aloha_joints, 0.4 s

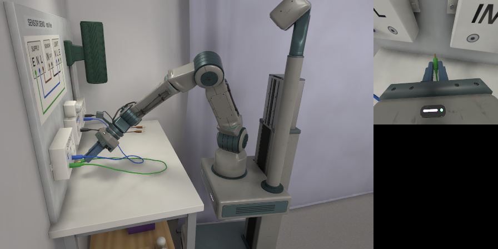R joints -50 32 -60 117 -72 -41 73, 649 90 69, 72 31 -62, 40 -92 0, 12. Torso joints 359. Base. Camera 412 929 507, -15 -93 -35, -99 14 3
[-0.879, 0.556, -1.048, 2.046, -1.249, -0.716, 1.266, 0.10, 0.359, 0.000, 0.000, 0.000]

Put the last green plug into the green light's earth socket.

[-1.380, 0.376, -1.307, 2.156, -1.008, -0.129, 1.280, 0.00, 0.359, 0.000, 0.000, 0.000]
